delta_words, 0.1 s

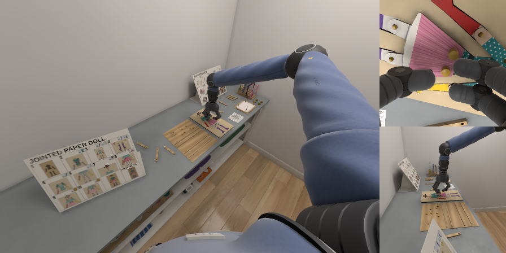R 183 693 823, 10 98 15, -85 0 53, 17, tips 0 -20 159, 15 20 163, -15 18 160. Base. Camera 732, 0 69 72, 100 0 0

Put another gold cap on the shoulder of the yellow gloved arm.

R left 33 up 2 near 8 ccw 2 close 1t500500500i500499498m500500500 B500500500
